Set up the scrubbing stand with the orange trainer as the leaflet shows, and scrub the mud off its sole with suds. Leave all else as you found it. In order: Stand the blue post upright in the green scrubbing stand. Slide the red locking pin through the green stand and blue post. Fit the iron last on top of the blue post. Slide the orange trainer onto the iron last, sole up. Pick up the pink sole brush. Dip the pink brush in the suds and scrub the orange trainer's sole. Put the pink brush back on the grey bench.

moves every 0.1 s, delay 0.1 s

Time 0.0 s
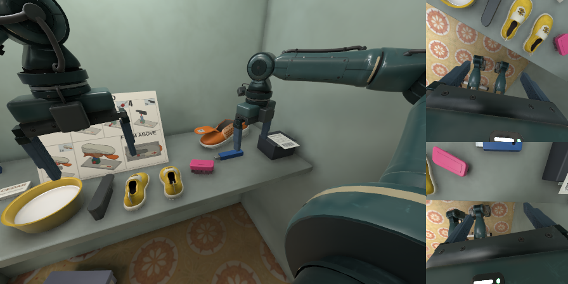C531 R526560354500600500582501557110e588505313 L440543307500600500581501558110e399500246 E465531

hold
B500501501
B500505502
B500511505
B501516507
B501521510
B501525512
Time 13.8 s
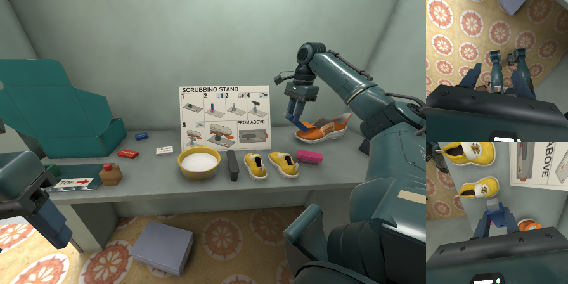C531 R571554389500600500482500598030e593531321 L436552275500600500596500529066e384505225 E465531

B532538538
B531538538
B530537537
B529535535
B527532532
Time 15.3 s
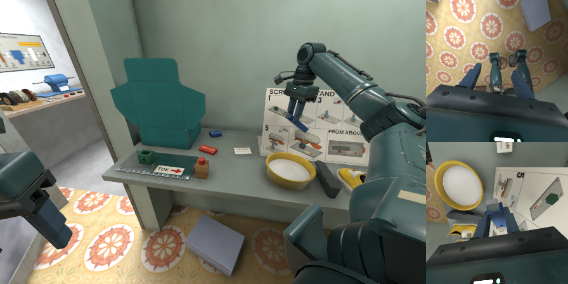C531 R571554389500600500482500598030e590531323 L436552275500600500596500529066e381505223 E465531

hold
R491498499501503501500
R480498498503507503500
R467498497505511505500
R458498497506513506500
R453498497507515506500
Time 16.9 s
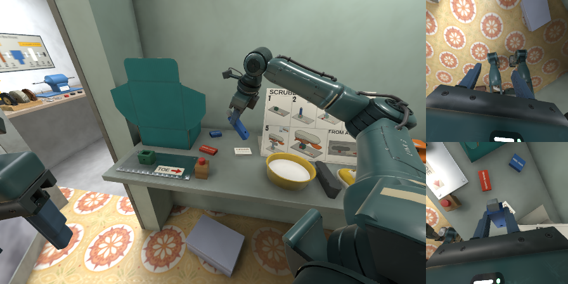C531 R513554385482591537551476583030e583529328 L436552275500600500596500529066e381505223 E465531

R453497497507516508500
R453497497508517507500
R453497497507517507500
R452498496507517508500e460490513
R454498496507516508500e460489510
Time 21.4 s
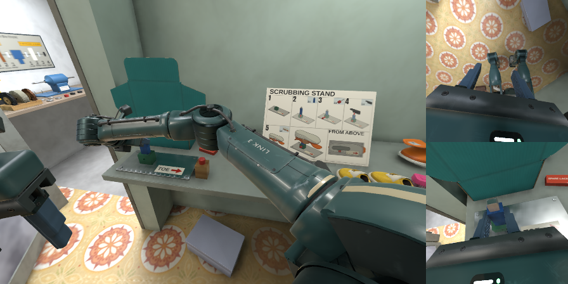C531 R428573379513559580599499484030e495533328 L436552275500600500596500529066e382505223 E465531

R500505500
R500506500
R501506500
R501505500
hold
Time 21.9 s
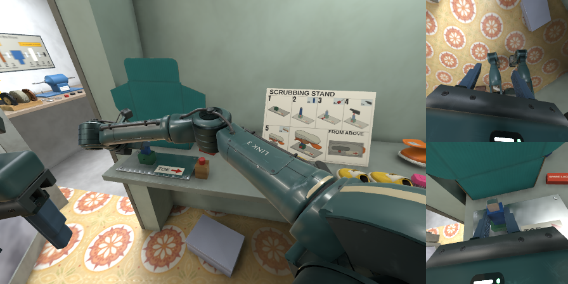C531 R428575379513558580599500484030e495535328 L436552275500600500596500529066e382505224 E465531

R500500500500500500500
hold
R501500501
hold
hold
hold
R500499500
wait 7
R500500500500500500524
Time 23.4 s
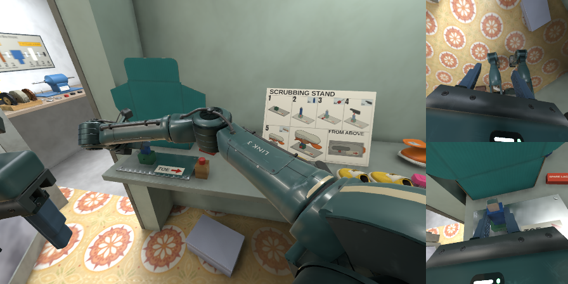C531 R428574378513558580599500484030e495535328 L436552275500600500596500529066e382505223 E465531

hold
hold
hold
hold
hold
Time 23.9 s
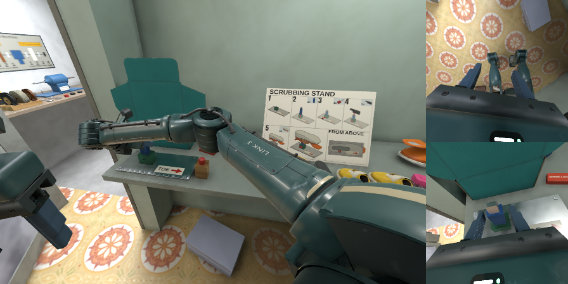C531 R428574379513558580599500484054e495535328 L436552275500600500596500529066e382505223 E465531

hold
hold
R501501500
R501501500499500500500
R501501500
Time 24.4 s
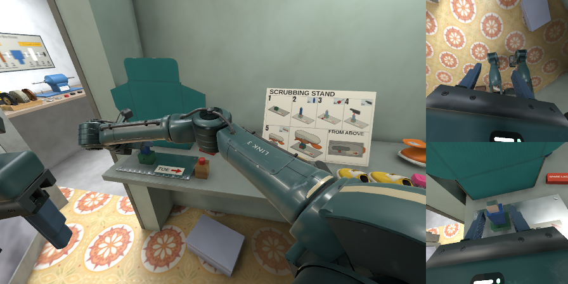C531 R428575378513558580599500484054e495535328 L436552275500600500596500529066e382505223 E465531

hold
hold
hold
R499494493
R498489485
R498484480
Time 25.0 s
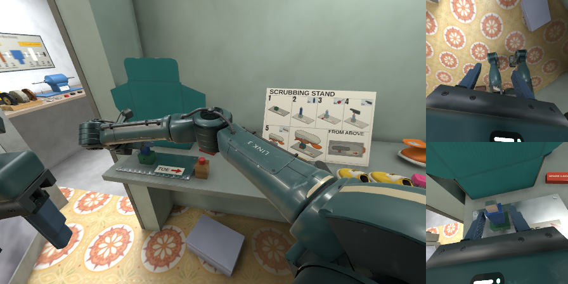C531 R428574377513559580599500484054e496534328 L436552275500600500596500529066e382505223 E465531

R499484479499501500496
R503487485497502502500
R509491491494503504500
R517493497490505506500
R521493498488506507500
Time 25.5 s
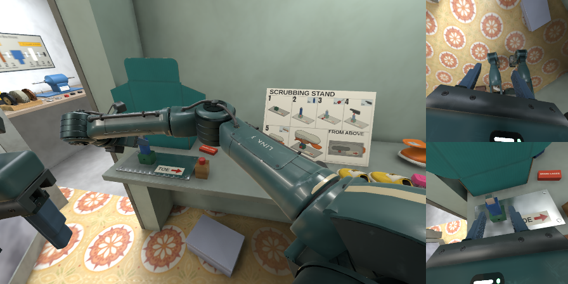C531 R429567369513563577598502481050e497531329 L436552275500600500596500529066e382505224 E465531

R524492498486507508500
R525491498485507509500e527496513
R526490498485507509500e529495512
R525491497486507509500
R525494497486507509500
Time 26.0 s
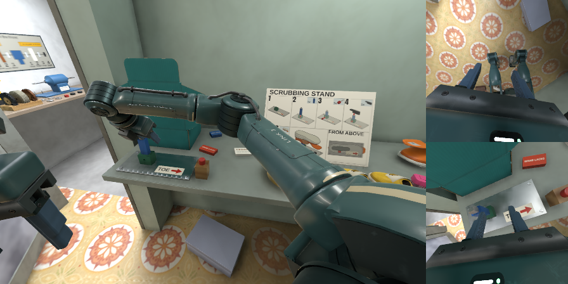C531 R442563368510582557594510468050e511529336 L436552275500600500596500529066e381505223 E465531

R525498498486507509500
R526500498486507509500e531501508
R527501497485508509500e534497506
R527501497485508509500
R527501497485507509500
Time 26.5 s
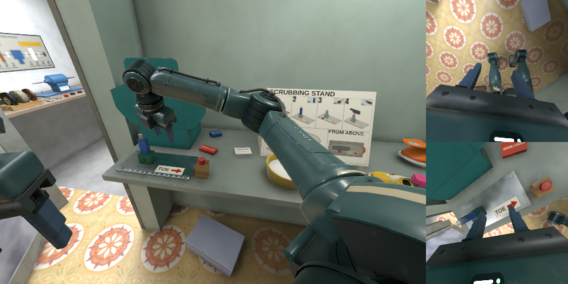C531 R455562366501594533587515453050e527529340 L436552275500600500596500529066e382505223 E465531

R527501497485507509500
R526501498485507509500
R523501498486506508500
R520501498488505507500
R517504498490505506500
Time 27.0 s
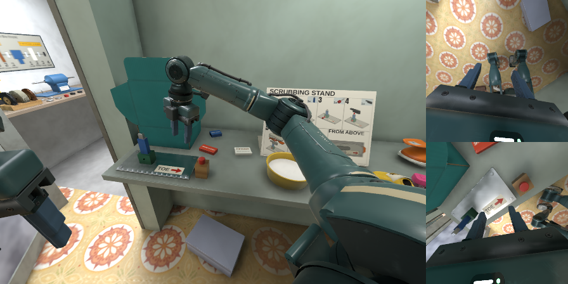C531 R469562365488599508578514439050e544534342 L436551275500600500596500529066e382505223 E465531

R516508498490505506500
R518511497488506507500
R520513497486507508500
R522514498485507509500
R522514498485507509500
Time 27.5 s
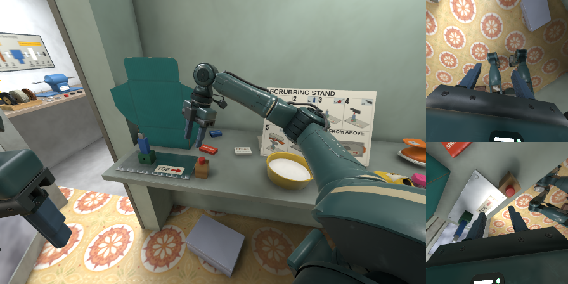C531 R478566364475596489569510428050e556540340 L436551275500600500596500529066e382505223 E465531

R521512498486507509500
R519511498487506508500e526507490
R515509499490505506500
R510506499493503504500
hold
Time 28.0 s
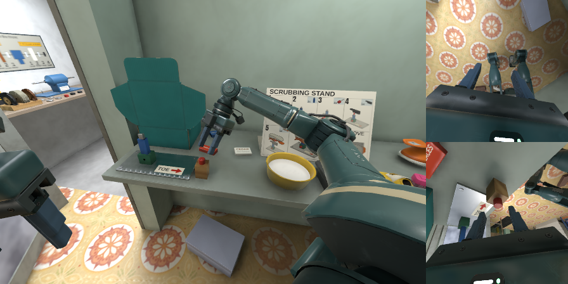C531 R488573363459586471559501419050e570545336 L436552275500600500596500529066e382505223 E465531

R501501500499500501500
R500500500
hold
R499501500
R495505497
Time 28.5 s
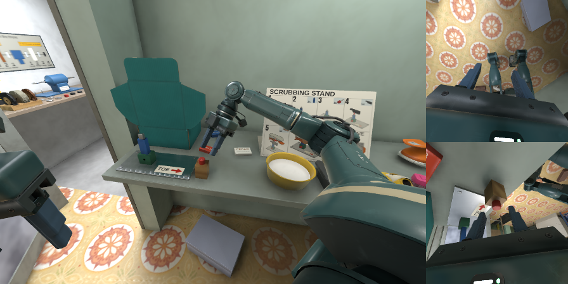C531 R490573363457584468558500419050e571546335 L436552275500600500596500529066e382505223 E465531

R491511493501501500500
R488516491
R488518492
R491516494
R494511496
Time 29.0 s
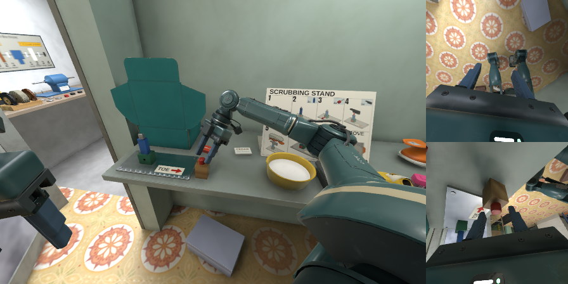C531 R485580359456585470558500418050e571548335 L436552275500600500596500529066e382505223 E465531

R497505498
R499502499
hold
R500500500500500500460
R500500500500500500460
R500500500500500500460
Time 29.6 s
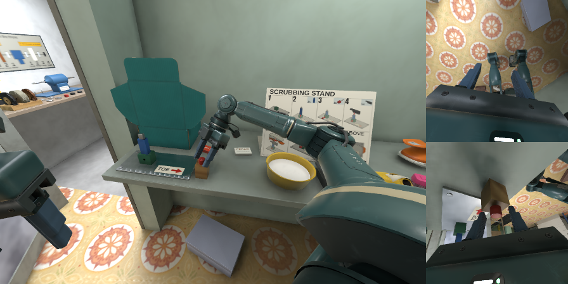C531 R483582358456585470558500418050e570549335 L436552275500600500596500529066e382505223 E465531

R500500500500500500468
hold
hold
hold
hold
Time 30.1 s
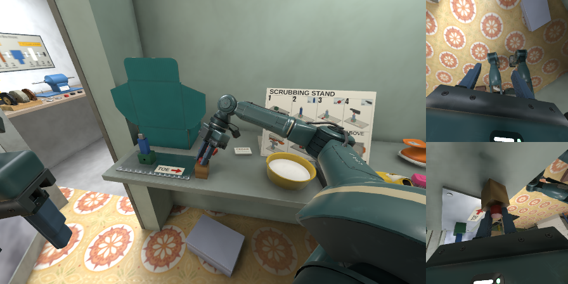C531 R483583358456585470558500418022e570549335 L436552275500600500596500529066e382505223 E465531

R500491500
R500483500
R500477500
R500477500
R500477500
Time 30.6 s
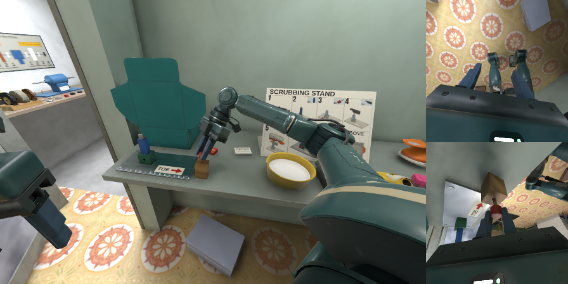C531 R484575358456585470558500418022e570547336 L436552275500600500596500529066e382505223 E465531

R500477500
R498479500501500499500
R495483500503499498500
R489488499507498497500
R482490498512498496500
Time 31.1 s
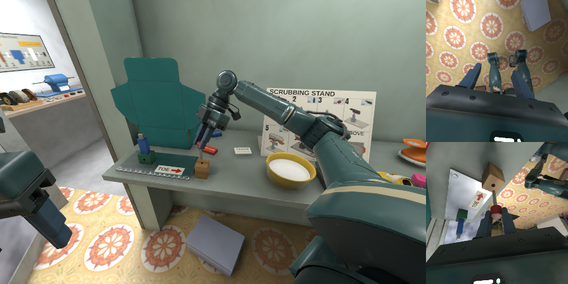C531 R482565358458586472558502419022e566544337 L436552275500600500596500529066e382505223 E465531

R477489497515498495500
R473487498517497494500e475484507
R472487498518496494500
R471489498518496494500
R470494497518497494500
